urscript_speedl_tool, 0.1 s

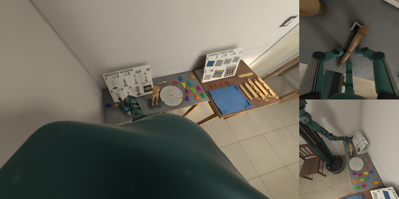R -210 906 327, 0 100 1, 99 0 10, 37, tips 0 -27 152, 23 13 152, -24 14 152. Base. Head 23 64. Camera 1704, 0 90 45, 100 0 0

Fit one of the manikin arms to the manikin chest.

speedl(in_tool([-0.002, -0.001, 0.003, 0.00, 0.00, 0.00]), a=5)
rq_move(197)
set_thumb([0.000, 0.000, 0.000])
set_index([0.000, 0.000, 0.000])
set_middle([0.000, 0.000, 0.000])
set_base([0.000, 0.000, 0.00])
set_head([0.00, 0.00])
